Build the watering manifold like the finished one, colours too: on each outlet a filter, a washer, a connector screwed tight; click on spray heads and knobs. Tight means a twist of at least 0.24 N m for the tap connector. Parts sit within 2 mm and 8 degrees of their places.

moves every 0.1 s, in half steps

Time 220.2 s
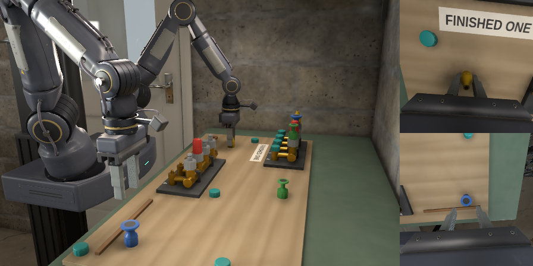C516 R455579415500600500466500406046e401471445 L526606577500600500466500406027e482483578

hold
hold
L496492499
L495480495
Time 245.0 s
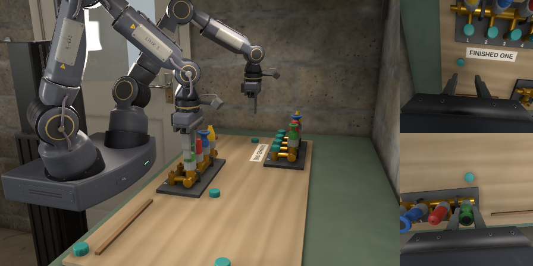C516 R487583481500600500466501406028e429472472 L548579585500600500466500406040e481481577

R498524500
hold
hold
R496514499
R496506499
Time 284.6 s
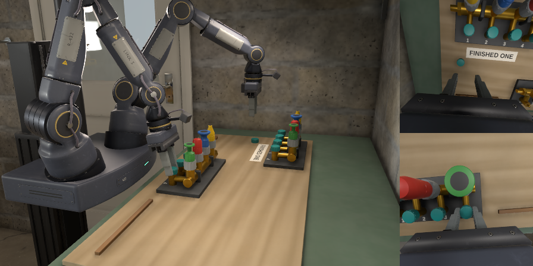C516 R474597485520598493466500406029e423472489 L548579585500600500466500406040e481482577

R498496498
hold
hold
R498496498500500502513
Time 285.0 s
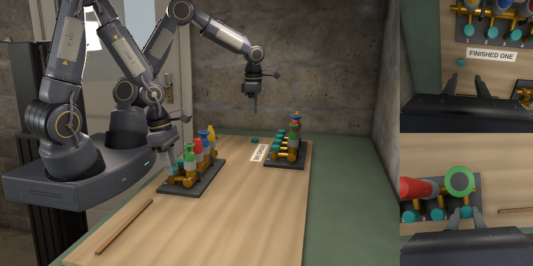C516 R474597485519598493466500406029e423472488 L549579585500600500466500406040e481482577

hold
hold
hold
R498496500500500500500
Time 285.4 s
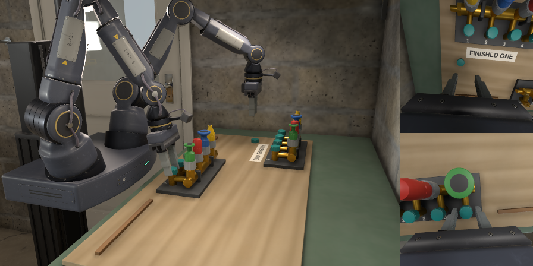C516 R474597485519598493466500406042e423472488 L548579585500600500466500406040e481481577

hold
R498498500
R498486500
R497472495
R493454481
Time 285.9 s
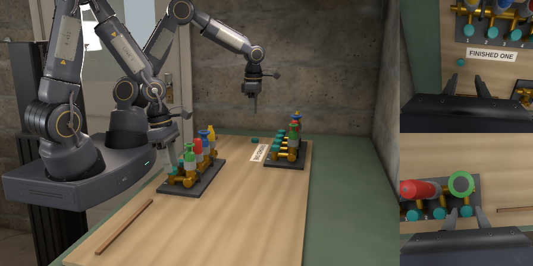C516 R474594485519598493466500406042e420471487 L549579585500600500466500406040e481481577

R493442460502500502500 L498498500
R490448433503500507500 L500502502499500494500
R488462410503500509500 L505512507496500489500
R487472400503500509500 L509532516493500482500
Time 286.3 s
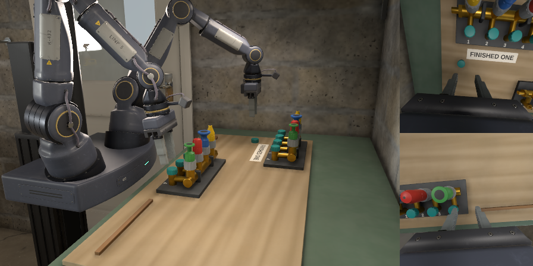C516 R472583472515599495466501406042e410468471 L549580586504600499466500406040e480481578

R487476400503500509500 L515550521492500476506
R486480398502500511500 L511558518494500479500
R486482398500500510500 L506556511496500487500
R486486398501500508500e503504474 L503546505497500493500
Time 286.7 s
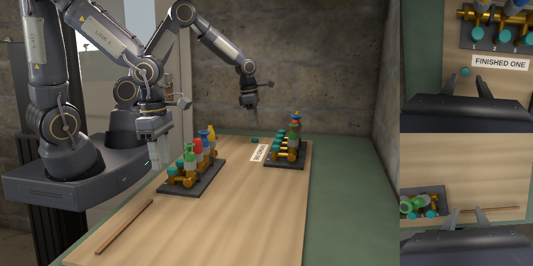C516 R470579450508600498466500406042e406468459 L552592590517598494466500406046e483484583

R488488398503500509500 L500536502
R487492400503500509500 L498524502
R488498410501500508500 L498516500
R491506439501500506500 L498506500
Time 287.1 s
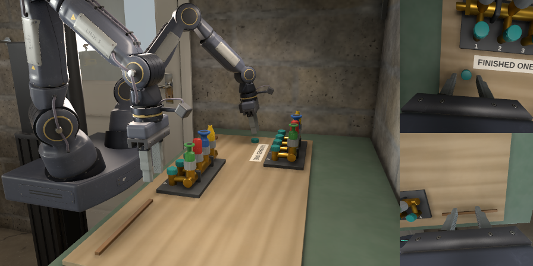C516 R467577429502600500466500406042e410469455 L552599590518598493466500406046e486487584

R494512466 L498502500
R497508485
hold
hold
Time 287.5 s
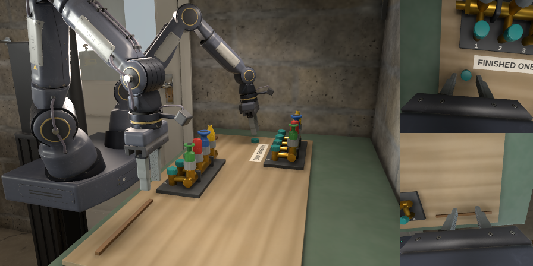C516 R467579424500600500467500406042e414470454 L552599590518598493466500406046e486487584

hold
hold
L496510499
L496524501
L496534501
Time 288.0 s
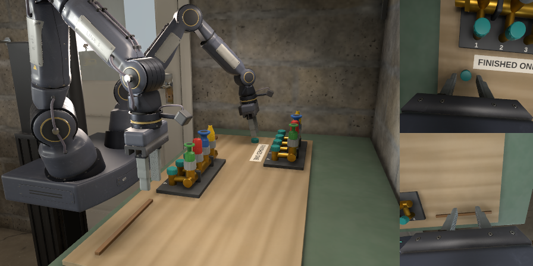C516 R467579424500600500466500406042e414470454 L552602590518598493466500406046e487488584

L498538502
L498528500
L498514500
L498502500500500498500
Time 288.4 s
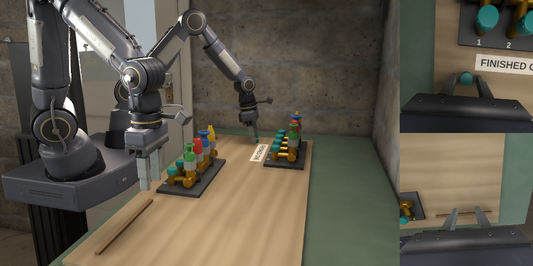C516 R467579424500600500466500406042e414470454 L552608590518598493466500406046e491491584

hold
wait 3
L498498500500500500460
L498500500500500500460
L498500500500500500460
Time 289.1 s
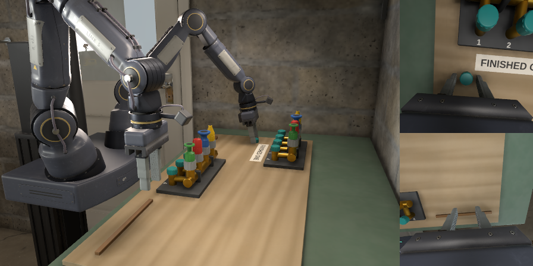C516 R467579424500600500466500406042e414470454 L552608590519598493466500406041e491491584

hold
L498498500500500500466
hold
L496492497
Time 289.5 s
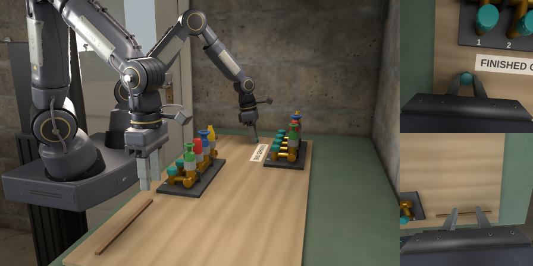C516 R467579424500600500466500406042e414470454 L552608590519598493466500406029e491491584

L491482494
L475472479
L454466459
L439464442
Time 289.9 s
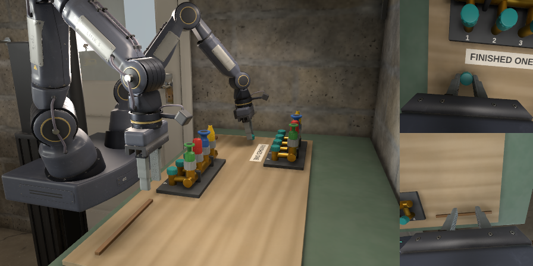C516 R467579424500600500466500406042e414470454 L545602583519598493466500406029e485486582

L430468435
L425470432
L425472432
L423474429
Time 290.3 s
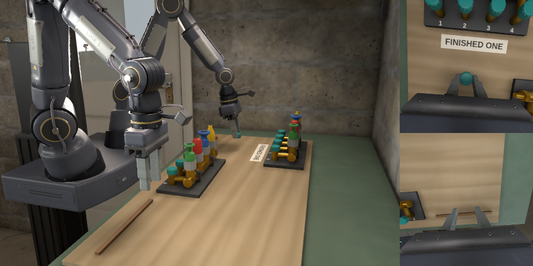C516 R466579424500600500466500406042e414470454 L529596568519598493466500406029e472477577

L425476430
L423478429e443476480
L423480429e444478482
L423480429e448482487
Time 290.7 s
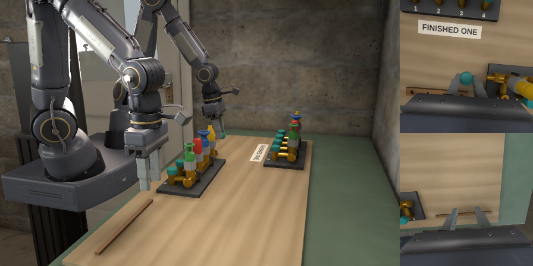C516 R466579424500600500466500406042e414470454 L513591553519598494466500406029e460471574

L423482429
L427484432
L434486437
L440492447
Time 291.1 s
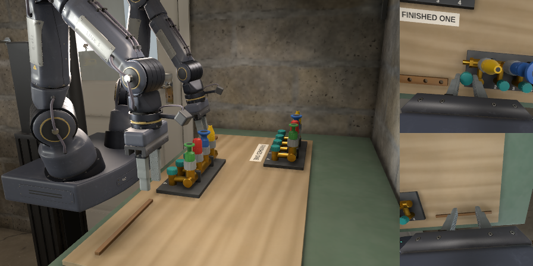C516 R466579424500600500466500406042e414470454 L498588539519598494466501406029e450468571

L451496457
L463502467
L474508477
L484510487
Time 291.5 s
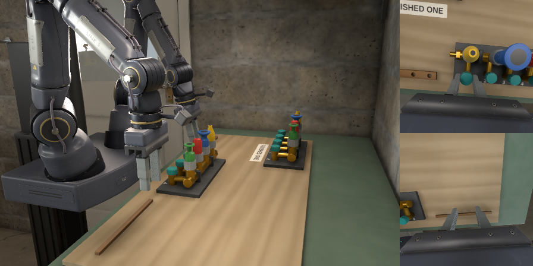C516 R467579424500600500466500406042e414470454 L491590533519598494466500406029e447468567

L493510495
L498510500
L498506502
L498502502
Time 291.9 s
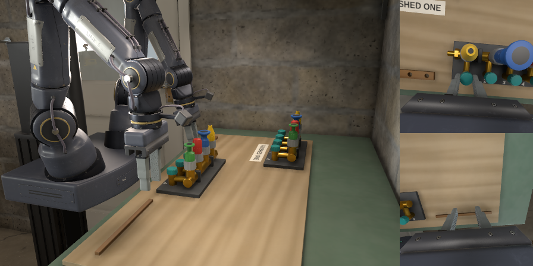C516 R467579424500600500466500406042e414470454 L490591532519598493466500406029e448468564

hold
hold
hold
L500510502
L500518502
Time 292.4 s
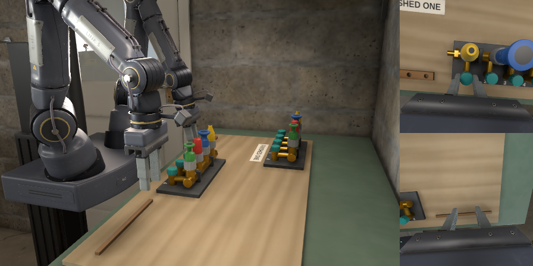C516 R466579424500600500466500406042e414470454 L490593532519598494466500406029e448468562

L500518502
L498512502
L498506500
hold
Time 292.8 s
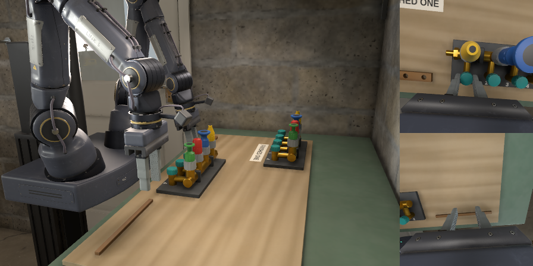C516 R466579424500600500466500406042e414470454 L491596532519598493466500406029e451469559

hold
hold
L498510502
L498520502
L498520502
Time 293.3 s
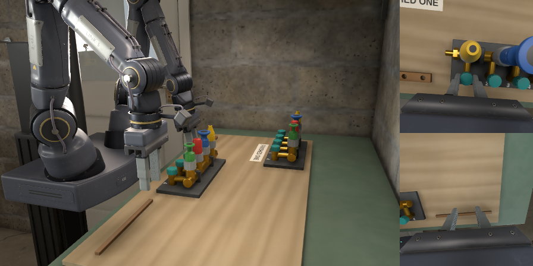C516 R466579424500600500466500406042e414470454 L491597532519598493466500406029e452469557

L498522502
R500500500 L498524502
hold
hold
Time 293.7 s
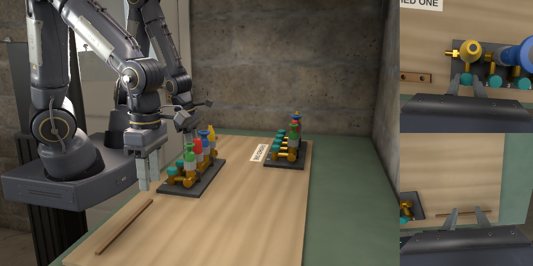C516 R466579424500600500466500406042e414470454 L491597532520598493466500406029e452469556

hold
L498512502
L498504502
L498500502
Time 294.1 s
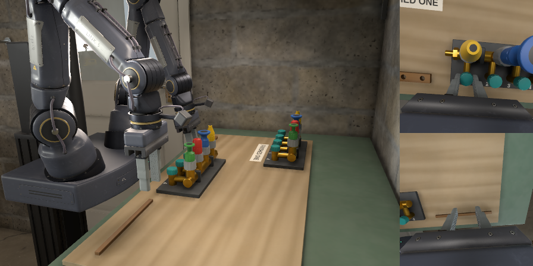C516 R466579424500600500466500406042e414470454 L491597532519598493466500406028e452469556

L498496502
hold
hold
L498496502500500500514
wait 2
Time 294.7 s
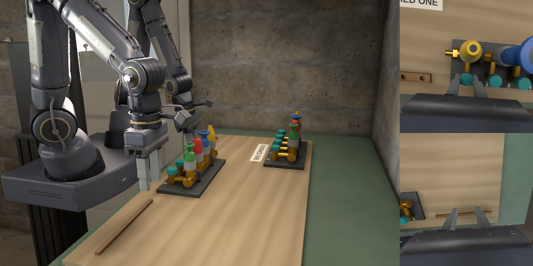C516 R467579424500600500466500406042e414470454 L491597532519598493466500406028e452469556

hold
hold
hold
L500496500
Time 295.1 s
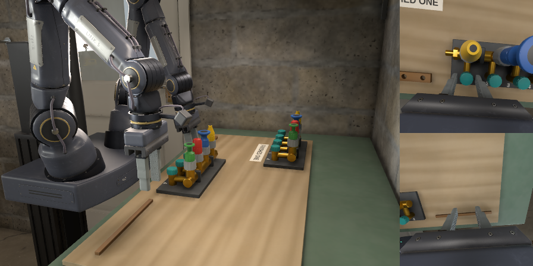C516 R466579424500600500466500406042e414470454 L491597532519598493466500406042e452469557

L498484502
L499468504
L506444511501500504500
L513420521503500509528
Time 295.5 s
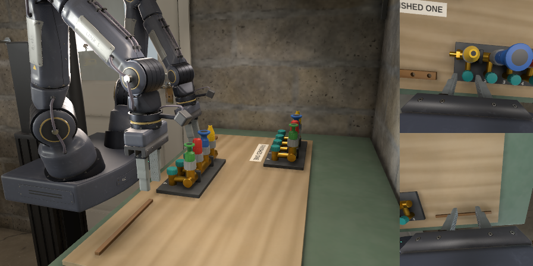C516 R466579424500600500466500406042e414470454 L492588534517598494466500406042e447468567

L519408530504500511500
L522406536504500511500
L524412537506500511500
L522420534506500513500
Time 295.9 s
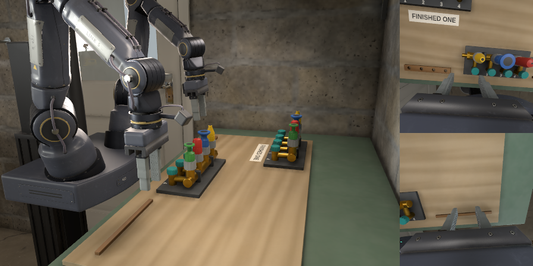C516 R467579424500600500466500406042e414470454 L497568541508600497466500406065e445471591

L517438527504500511500
L514452523504500509500
L513462521505500507500
L509474516503500505500
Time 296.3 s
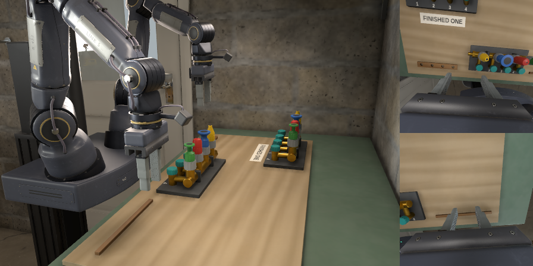C516 R467579424500600500466500406042e414470454 L500558546502600499466500406070e445473596

L506486511502500502500
L503496509502500502500
L501500504
L500502502
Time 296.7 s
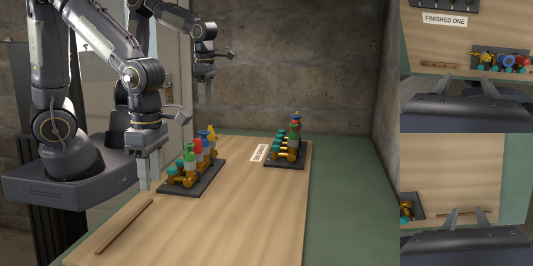C516 R467579424500600500466500406042e414470454 L501557547500600500466500406070e445472595

hold
hold
hold
hold
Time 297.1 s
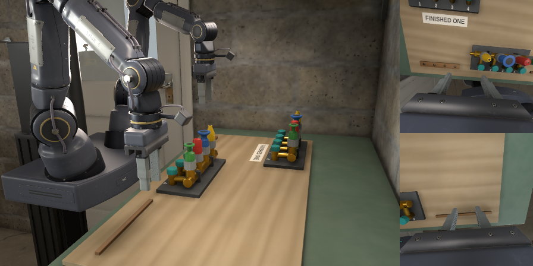C516 R467579424500600500466500406042e414470454 L501558547500600500466500406070e445472594

hold
hold
hold
hold
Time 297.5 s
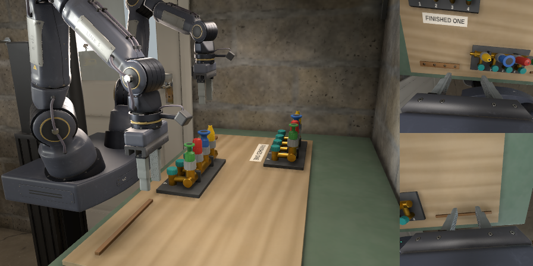C516 R467579424500600500466500406042e414470454 L501558547500600500466500406070e445472594

done
